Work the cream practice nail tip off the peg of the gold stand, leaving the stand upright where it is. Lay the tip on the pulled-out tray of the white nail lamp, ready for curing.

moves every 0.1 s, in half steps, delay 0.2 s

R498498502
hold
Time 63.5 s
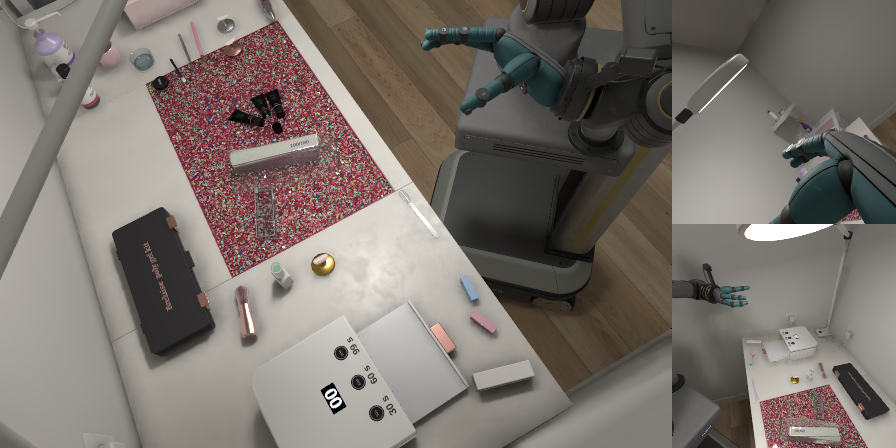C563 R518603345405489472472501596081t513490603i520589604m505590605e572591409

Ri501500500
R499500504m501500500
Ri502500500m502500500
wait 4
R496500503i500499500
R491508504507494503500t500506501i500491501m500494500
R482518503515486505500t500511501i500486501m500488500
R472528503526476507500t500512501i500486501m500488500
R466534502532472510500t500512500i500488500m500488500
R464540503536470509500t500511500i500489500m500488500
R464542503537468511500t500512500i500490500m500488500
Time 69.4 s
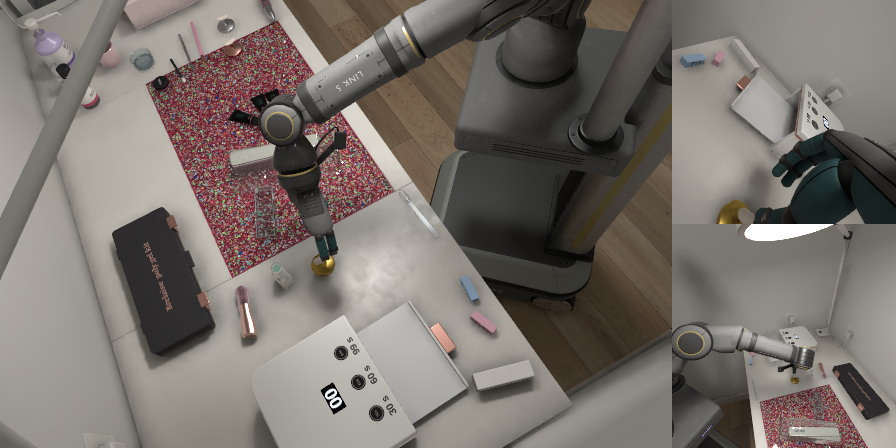C563 R471688338494600496526497404031t513517604i520561605m505561605e535619389

hold
hold
R498496502
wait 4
R494512501
R487526498
R481542497500502500500
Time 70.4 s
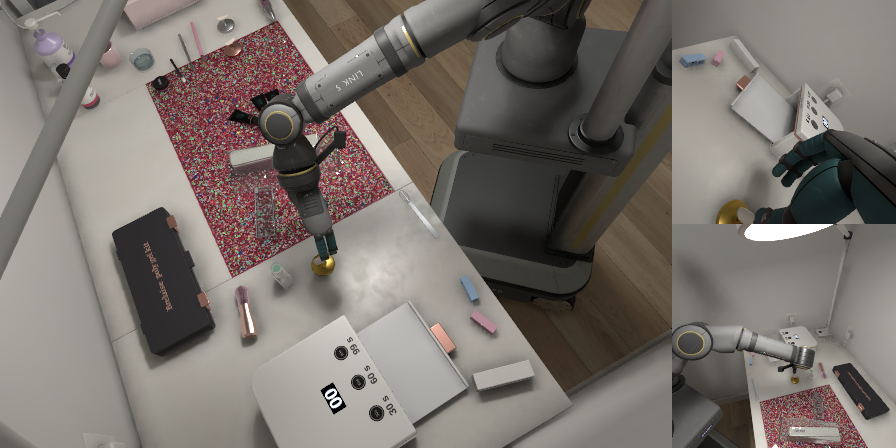C563 R471688338494600496526497404031t513517604i520561605m505561605e535619389

R479554498
R481558497
R485562499500502500500
R489556498
R492552502500504500500
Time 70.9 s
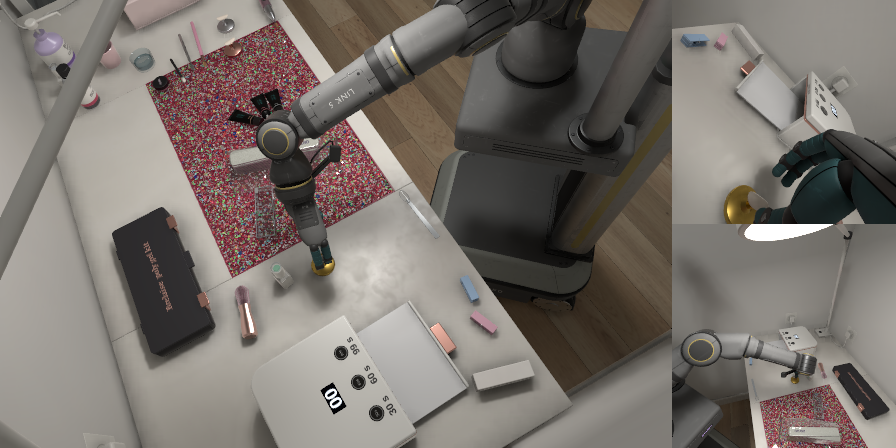C563 R468697337494600496526497403031t513517604i520561605m505561605e531624388

R496540501
R498530500
R500518502
hold
hold
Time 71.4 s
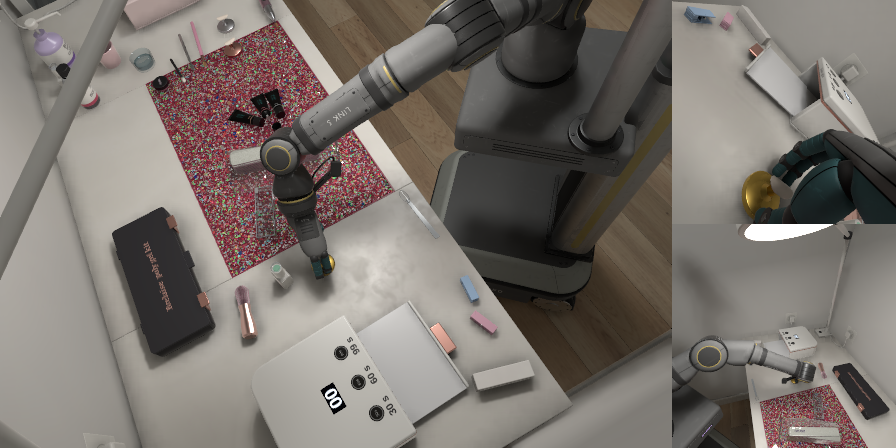C563 R466707337494600496524498403031t513517604i520561605m505561605e528631387

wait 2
R502498502t500505500i500495500m500495500
hold
R502496500i500495500m500495500
R502496500t500504500i500494500m500495500
Rt500503500i500494500m500495500
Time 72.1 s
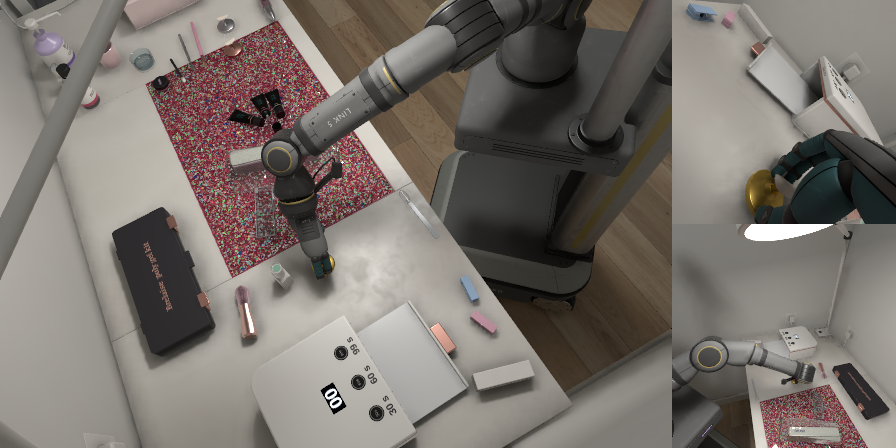C563 R467707337494600496524498403025t513520604i520558606m505558605e528630387

Rt500504500i500494500m500495500
Ri500494500m500495500
Rt499504500i500494500m500495500
Rt499504500i500494500m500495500
Rt500504500i500499499m500494500
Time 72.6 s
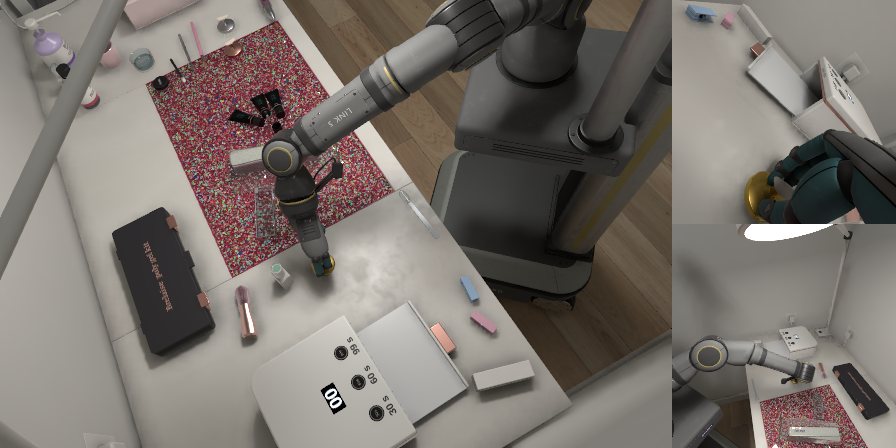C563 R467707337494600496524498403012t513525604i520550606m505551605e529630387

Rt500504500m500500499
Rt500501500i500500499m500499499
Rt501507498i499494499m500495498
R500500502t501508497i499492499m500494498
Rt501509497
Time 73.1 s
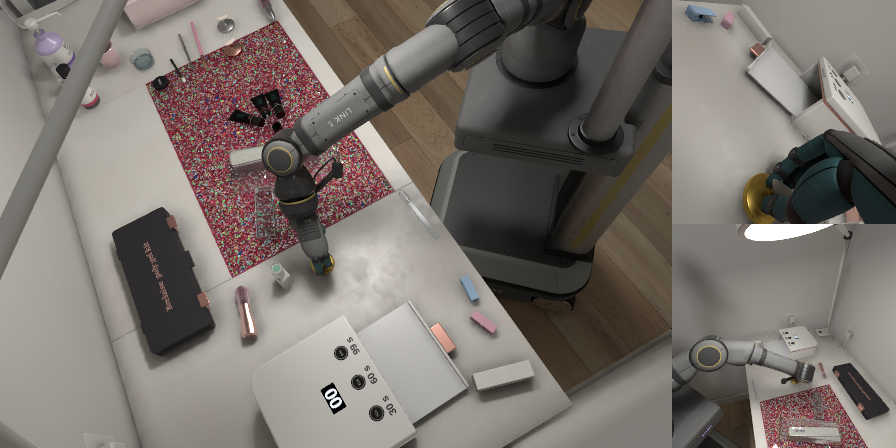C563 R467707337494600496524498403006t513529605i520547605m505548605e529630387

Rt501510497m499494497
Rt501511496i498494498m499493497
Rt501513495i498493497m499492496
Rt502514495
Rt502515495i498492497m500492497
Rt502516494m500492497
Rt502517493i497491496m500492496
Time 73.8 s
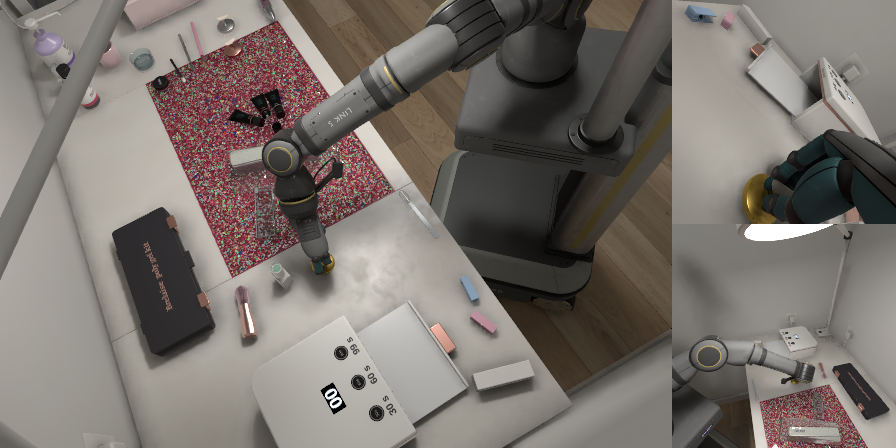C563 R467707337494600496524497403002t513530604i521544606m505545605e529630387

Rt502518493
Rt502519492i497490496m499491495
Rt502520492i497490496
Rt502521491m500490495
Rt503522491i495488495m500494498
Rt503522490i495487494m500495498
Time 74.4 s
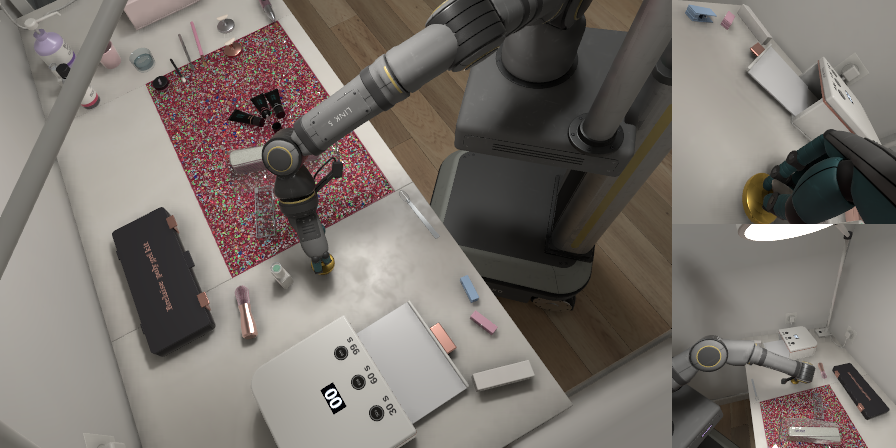C563 R467707337494600496524497403000t512531604i521544606m504541603e529630387

Rt503523489i496485493
hold
Rt503525488m500497499
R500500500503500506500
R500500500506500509500i500482492m500498499
